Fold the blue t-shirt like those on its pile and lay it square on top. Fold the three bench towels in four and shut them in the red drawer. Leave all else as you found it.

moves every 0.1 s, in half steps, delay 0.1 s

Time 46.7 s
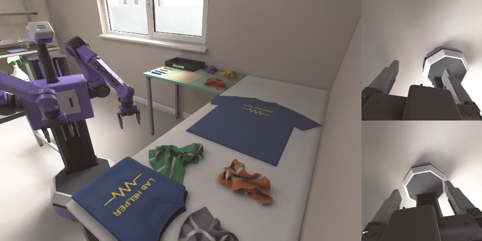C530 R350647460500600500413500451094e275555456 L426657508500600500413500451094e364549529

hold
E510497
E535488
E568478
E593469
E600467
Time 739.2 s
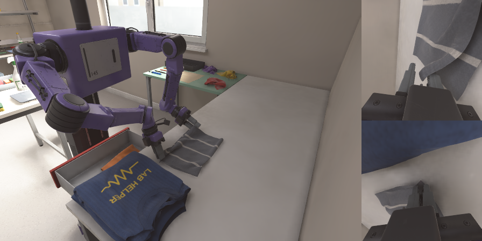C530 R479652430529594484432533566011e423564375 L524646483578543454463590522028e493541491

L481500511
hold
L498500501
hold
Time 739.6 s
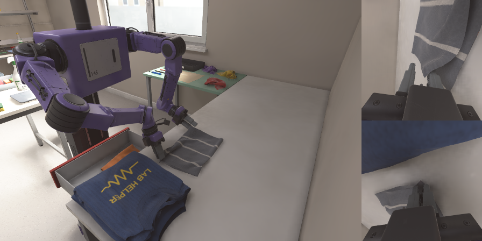C530 R479652430529594484432533566011e423564375 L521646485578543454463590522028e493542490

hold
L498504501500500500492
L496506502500500500482
L496510502
L496510502500500500495
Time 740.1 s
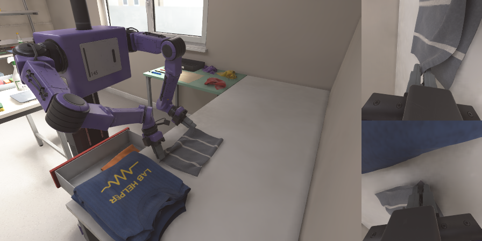C530 R479652430529594484432533566011e423564375 L520647485578543454463590522010e492543490

L496508502500500500495
L496506502
hold
hold
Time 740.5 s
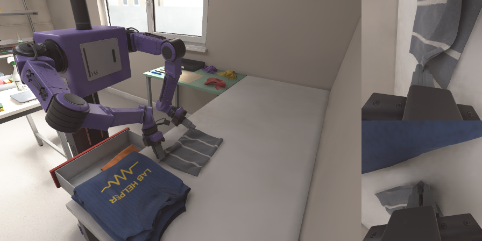C530 R479652430529594484432533566011e423564375 L520648486578543454463590522003e492544490

hold
R502492499 L504496498
R505484497500502500500 L507490496
R512470493500504500500e499488494 L512482493502500504500
R518460490502506499500e498486492 L516476491503500505500
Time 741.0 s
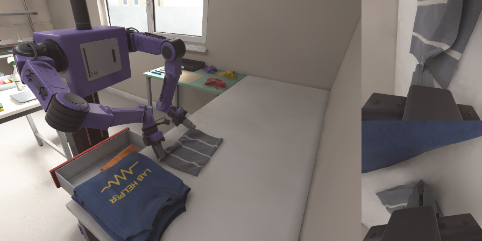C530 R479651430529594483433533567011e423562374 L521647485578543454463590522003e493542490

R521450488502506499500 L520470487503500505500
R525442488501506497500 L522466486504500507500
R527440487502506499500 L524464485504500507500
R531438485502506499500e500470491 L526462486504500507500
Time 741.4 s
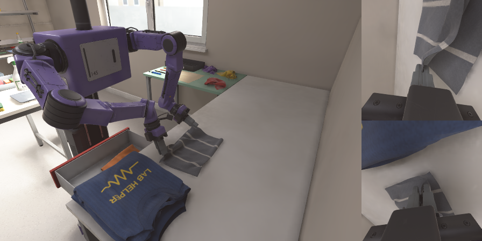C530 R483642428530594483436533569011e423557373 L524642483576547455460588524003e493533492

R530440484502506499500 L525464484504500507500
R530442484502506499500 L527464483504500507500
R530442484502506499500 L524464482504500507500e500444525
R530442484502508499500 L526464486504500507500
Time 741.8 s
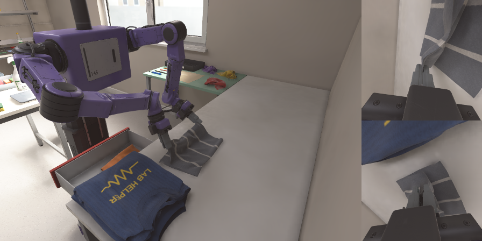C530 R488631425529594483438532572011e423552371 L529635480574551456456586526003e493522496

R532440483502508499500e500476496 L526466486504500507500
R532440484502508499500 L525466484504500507500
R532440484503508501500 L525466484504500507500
R533440482503508501500 L524464482504500507500
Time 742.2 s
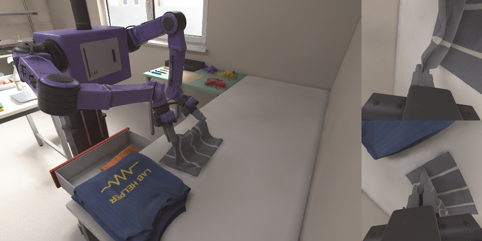C530 R495619422529594483443531576011e424547371 L534628477571556458452583528003e492514500

R533440482503508501500 L525466484504500507500
R533440482504506500500e503476501 L527466483504500507500
R534442483504506500500e504482503 L527466483504500507500
R535444481504508500500 L527468483504500507500
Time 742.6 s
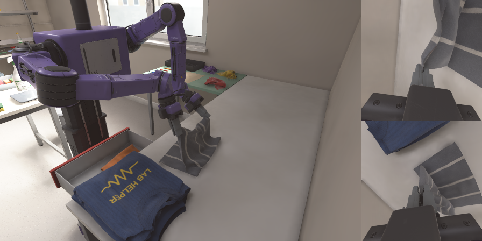C530 R500610419528595484445529579011e424542371 L538623474569559459449580530003e490506503

R539448479502508499500 L528468480506500506500
R540452478502508499500 L531470481506500506500
R544454476502508499500 L532470480505500509500
R544458476504510498500 L534470479505500509500
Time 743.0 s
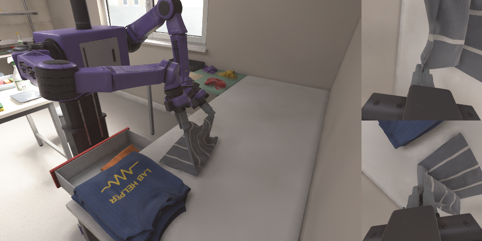C530 R507601415527595485449528582011e426538373 L543617471567563461446577533003e488501505

R550460475504512498500e517492518 L538468474505500509500
R554464473504512498500e518498520 L539470472505500509500
R554472470504512498500 L540476473505500509500
R553482468504512498500 L539486476505500509500
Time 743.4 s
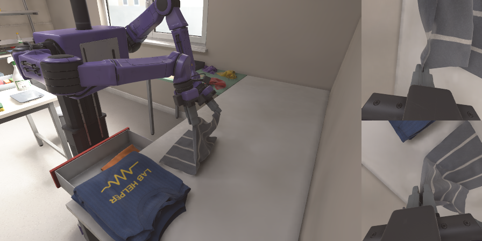C530 R516594411526595485455526586011e430537377 L550612466563568463441573535003e486498506

R553502468503510496500 L539500479
R553520468501508497500 L535510481
R549536469 L533518486
R544544471501504497500e523532529 L530524488e510518497
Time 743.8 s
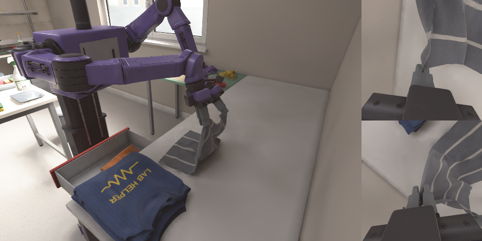C530 R526594405526595485461525589011e434539382 L557612462561571464439571536003e488501505

R533548477e518534524 L525528491e520534498
R525546484e513532520 L517530493e518532499
R517538489 L511526496
R511528494 L508520498
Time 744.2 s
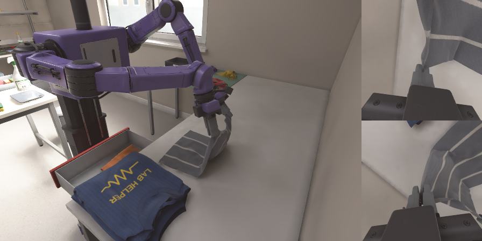C530 R532603401527595485462525589011e437544386 L561617461561571464439570536003e491507504

R505518497
hold
hold
hold
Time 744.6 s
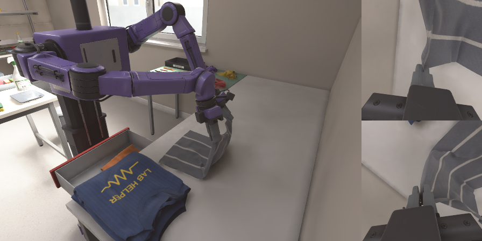C530 R533606400527595485462525589011e437545387 L562619461561571464439571536003e492508504

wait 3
R492500502 L496500502
R482500505498498501500 L490498503
R469502510498496501500 L482496508499502498500
R461504512499494503500 L476496511
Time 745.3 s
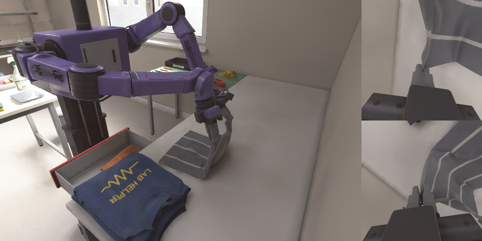C530 R531606401527595485462525589011e436545384 L561619461561571464439571536003e491508504

R452508517499492503500e477502467 L472496515498502496500
R447512520499492503500 L468496517498502496500
R445516524496492502500 L465498519498504496500
R445518524496492502500 L465498519498504496500
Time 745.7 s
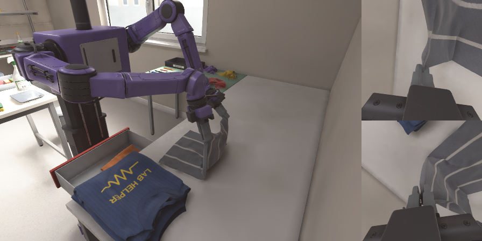C530 R521608405527595485457526586011e431545378 L555618464562569462441573536003e491505506

R446518523496492502500 L465498519497502495500
R449520524499492503500e475506475 L465500519497502495500
R449522524498490501500e479510479 L465508519497502495500e502500508
R452526524496490502500e481514483 L468514520497500495500
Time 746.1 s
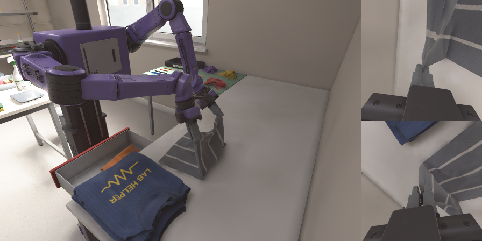C530 R513611408527595485453527584011e427545374 L550618467563567460444575536003e490503507

R452530524496490502500e486512487 L466522521494500494500
R454532525496490502500 L466526521494500494500
R454538525496490502500 L464534522496500493500
R456540524496490502500 L466536521496500493500
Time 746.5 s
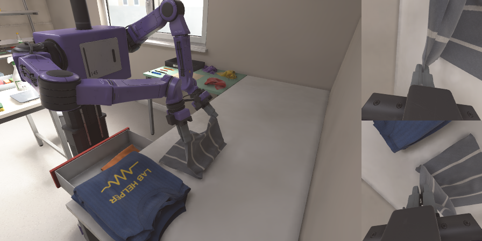C530 R505616413528595484447528580011e424547371 L544622471565563458447578534003e492507506

R457540521498492501500 L468536520496500493500
R459540520498492501500 L469536519496500493500
R460542519497492499500e490522494 L469534519496500493500
R463544520496490500500 L468534517493500492500
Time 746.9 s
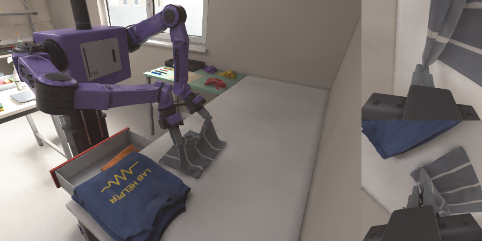C530 R497623416528595484443530577011e422549370 L538629474568559457450581532003e494513503

R465546519496490500500 L468536517492500490500
R467546518496490500500 L470538516494500489500
R468550517497492499500 L473538517494500489500e512558484
R468552517498492501500e495530503 L475538516495500491500
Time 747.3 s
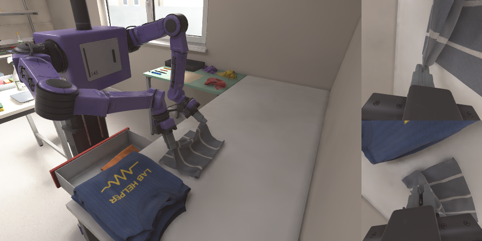C530 R490633420529594483438532572011e421553370 L532636478572553455456585529003e496523500

R472552515497492499500 L475536516493500492500
R472554515496492500500 L475536514493500492500
R475552514496494497500 L475532514495500491500
R477552513496496497500e500530509 L477532513495500491500
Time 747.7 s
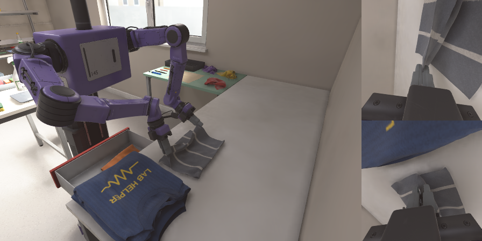C530 R486641423530594483435533568011e421558371 L528642480574548453459588526003e497533497

R479550512496496497500e498532508 L482528512496500493500
R481546511 L485524510497500495500
R486534508499496498500 L489516509497500495500
R492524507499498498500 L491514505
